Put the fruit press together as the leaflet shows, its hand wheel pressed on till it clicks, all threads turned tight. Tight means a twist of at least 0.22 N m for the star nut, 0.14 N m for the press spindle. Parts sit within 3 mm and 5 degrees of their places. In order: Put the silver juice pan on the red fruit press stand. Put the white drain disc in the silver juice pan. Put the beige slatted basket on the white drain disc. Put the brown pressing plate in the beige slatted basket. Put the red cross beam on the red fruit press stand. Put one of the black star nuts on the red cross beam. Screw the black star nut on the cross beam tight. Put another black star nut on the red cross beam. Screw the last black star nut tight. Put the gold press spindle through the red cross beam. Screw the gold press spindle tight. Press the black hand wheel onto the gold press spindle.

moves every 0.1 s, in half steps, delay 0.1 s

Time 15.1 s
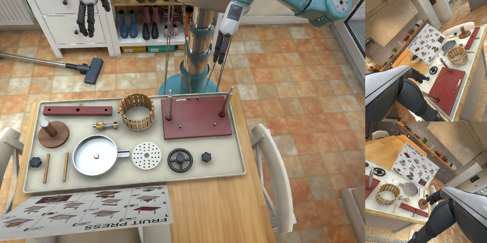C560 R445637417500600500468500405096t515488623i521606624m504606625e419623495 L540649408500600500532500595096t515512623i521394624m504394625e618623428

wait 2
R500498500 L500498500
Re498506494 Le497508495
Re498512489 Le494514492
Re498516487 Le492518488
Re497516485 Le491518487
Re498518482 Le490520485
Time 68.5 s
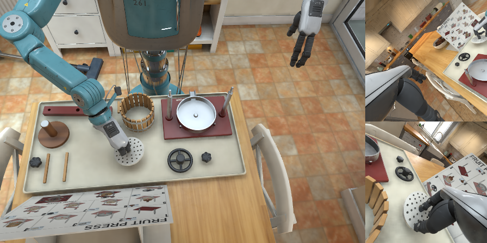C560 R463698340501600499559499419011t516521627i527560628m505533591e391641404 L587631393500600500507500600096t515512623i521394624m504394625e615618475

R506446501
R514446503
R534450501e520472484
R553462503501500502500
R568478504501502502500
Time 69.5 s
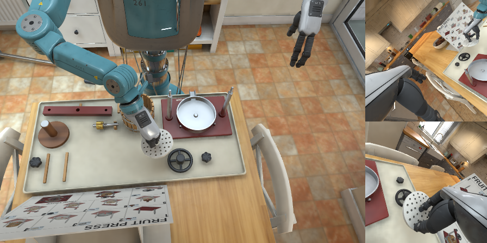C560 R489684341499600501558501419011t516521627i527560628m505533591e409634397 L587631393500600500507500600096t515512623i521394624m504394625e615618475

R581500508500502500500e574492495
R579498514500502500500
R575498524500502500500
R568500536500504500500
R554500548
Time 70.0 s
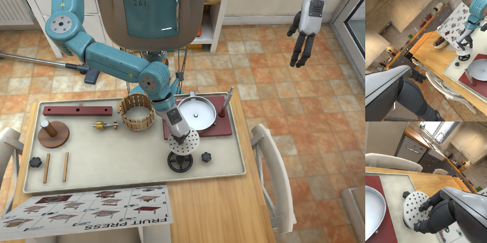C560 R509684345499600501556501417011t516521627i527560628m505533591e428633396 L587631393500600500507500600096t515512623i521394624m504394625e615618475

R544500557500502500500
R528500563501502502500
R521500566501502502500e503498501
R513500569501502502500e497498499
R510500568503502501500e498502501
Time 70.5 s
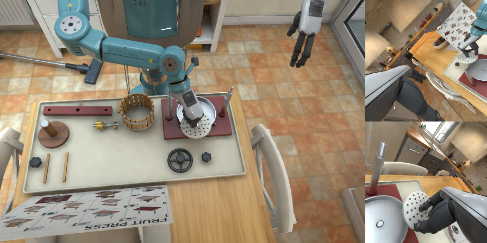C560 R518684361498600501554502416011t516521627i527560628m505533591e434634397 L587631393500600500507500600096t515512623i521394624m504394625e615618475

R507502568503502501500e501506502
R508504565e504506502
R507516556501502502500e507512503
R506528544e508516504
R504538527
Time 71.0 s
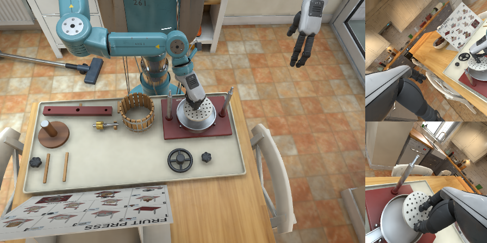C560 R520686377498600502553503415011t516521627i527560628m505533591e434635398 L587631393500600500507500600096t515512623i521394624m504394625e615618475

R502536511
R501524502
R500510500
hold
hold
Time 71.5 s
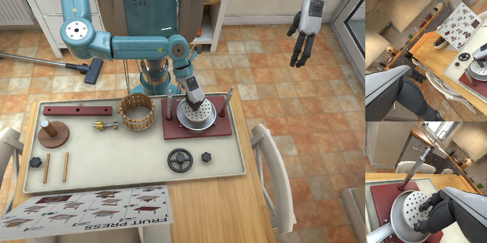C560 R520692380497600503553504415011t516521627i527560628m505533591e435639399 L587631393500600500507500600096t515512623i521394624m504394625e615618475

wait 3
R501504502496502508500
R502510503491502516500
R505518504492502513500
R501526502e513518508
R500528500e504528509
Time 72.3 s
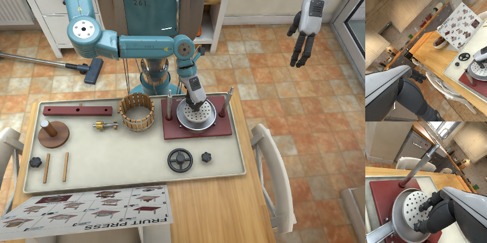C560 R521695380490599498551504414011t516521627i527560628m505533591e439639400 L587631393500600500507500600096t515512623i521394624m504394625e615618475

R500526500e500528510
R500522500e500522507
R500518500
R500510500
hold
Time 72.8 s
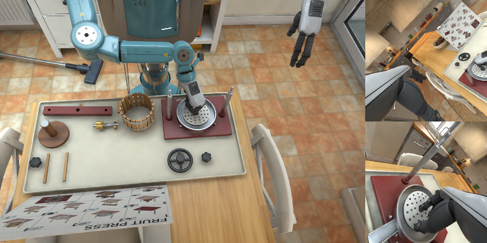C560 R521701380490599498551504414011t516520627i527559628m505533591e439645402 L587631393500600500507500600096t515512623i521394624m504394625e615618475

Rt498512498
Rt495512498
Rt495513498
Rt499512498
Rt505510499
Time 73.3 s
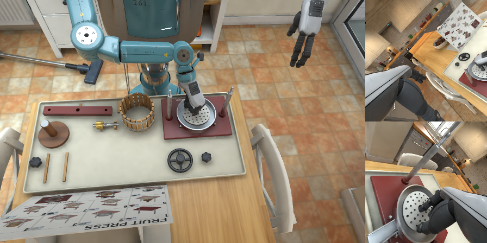C560 R521701380490599498551504414009t508522626i527559628m505533591e439645402 L587631393500600500507500600096t515512623i521394624m504394625e615618475

Rt510508500
hold
Ri495513501
hold
Rt502510499i495512501
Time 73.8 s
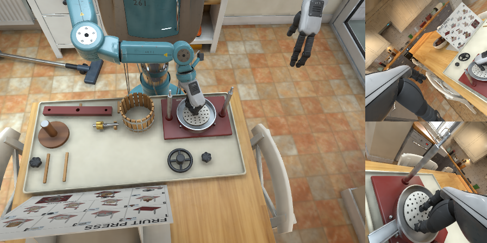C560 R521701380490600498551504414011t515523627i525563629m505533591e439645402 L587631393500600500507500600096t515512623i521394624m504394625e615618475

R499504498t499508499i493512500
Rt497509499i492512500
Rt496511498i492511499
R499502498t498509499i498511500
Rt499508499i506512500
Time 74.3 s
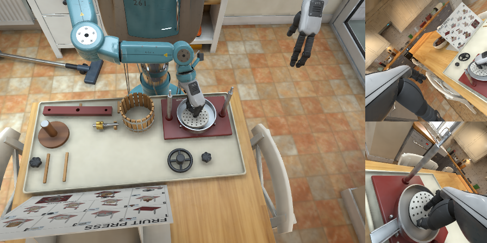C560 R520701380490599498551504414008t514532626i514575629m505534592e439645402 L587631393500600500507500600096t515512623i521394624m504394625e615618475

Rt499509499i510511500
Rt500509498i511511499
Ri512510498
Ri510510498
hold
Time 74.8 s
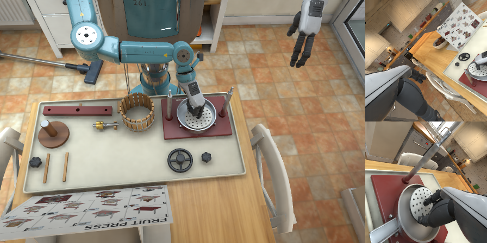C560 R520701380490599498551504414008t516538625i528586629m505535592e439645402 L587631393500600500507500600096t515512623i521394624m504394625e615618475

Rt497490501i498512497
Rt497474500i490512497
Rt498476499
Rt499480499
Rt501496500
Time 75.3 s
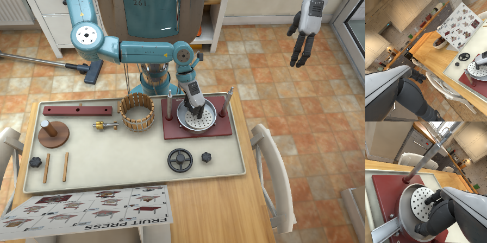C560 R520701380490599499551504414032t513516625i523592628m505533591e439645402 L587631393500600500507500600096t515512623i521394624m504394625e615618475

Rt501503501
Rt501506501
hold
hold
Rt500501500
hold
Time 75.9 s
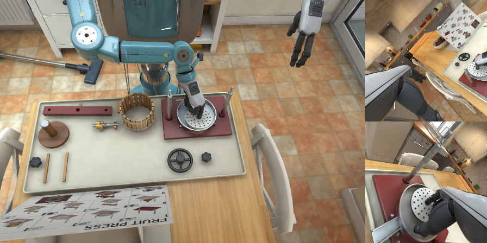C560 R520701381490599499552504414030t515518626i522592628m505533591e439645402 L587631393500600500507500600096t515512623i521394624m504394625e615618475

hold
R499496498
R497492502
R495490503i500508498
R496490505
hold
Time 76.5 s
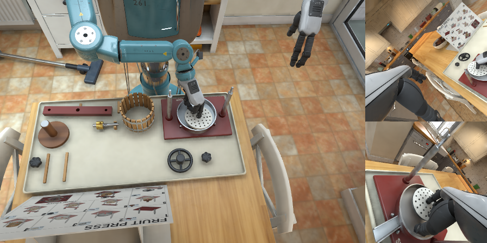C560 R520700381490599498551504414031t514518626i522595627m505533591e438645402 L587631393500600500507500600096t515512623i521394624m504394625e615618475

hold
hold
hold
hold
hold
hold
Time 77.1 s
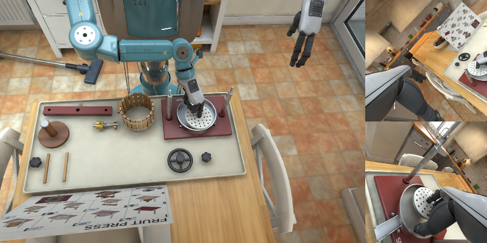C560 R520699382490599498551504414032t515518626i522596627m505533591e438645402 L587631393500600500507500600096t515512623i521394624m504394625e615618475

R501502497507500503500
R499502496515500504500
R501500497522500504500
R501500497524502503500
R502500499522502504500i499504499
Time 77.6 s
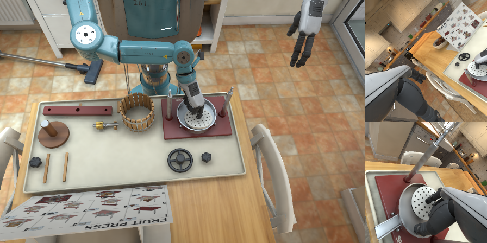C560 R519700381487599510551515415033t515518626i522598627m505533591e439644402 L587631393500600500507500600096t515512623i521394624m504394625e615618475

R501498502519500504500i497505498
R500496500511500502500t500502500i497505498
Ri497505498
Rt500505499
Rt500505499
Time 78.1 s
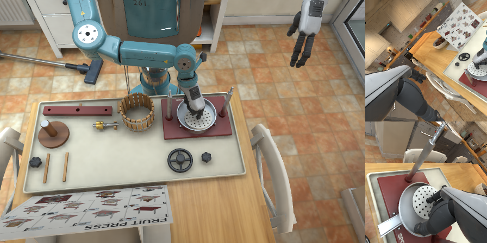C560 R519699382485597521550526417032t515520626i518600626m505533591e441644402 L587631393500600500507500600096t515512623i521394624m504394625e615618475

Ri497505498
R500500500i495506497
Ri495507497
hold
hold
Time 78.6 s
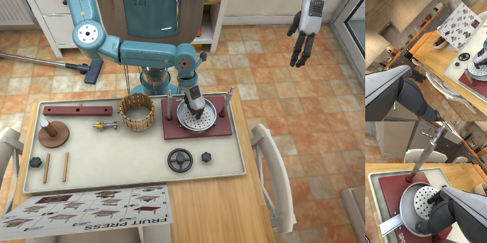C560 R520699382485597521550526418029t515524625i515601625m505533591e441644402 L587631393500600500507500600096t515512623i521394624m504394625e615618475

hold
R498500494500502500500
Ri511510496
hold
hold
hold
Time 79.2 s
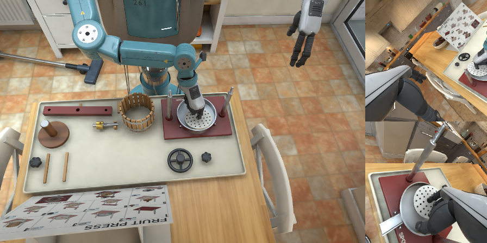C560 R519699382485597521550526417030t515524625i521604625m505533591e441644402 L587631393500600500507500600096t515512623i521394624m504394625e615618475

hold
hold
hold
hold
hold
